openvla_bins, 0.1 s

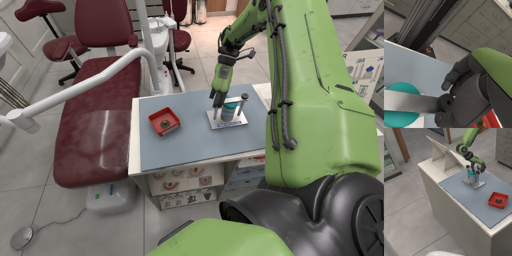R 106 -112 676, -12 54 84, -25 80 -55, 35, tips 15 22 124, 24 72 125, 6 72 125, -10 40 66. Base. Camera 630, 0 -59 -81

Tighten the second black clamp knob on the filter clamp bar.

128 128 128 128 128 128 89 128 130 128 128 126 128 128 126 128 128 128 128 128 128 128
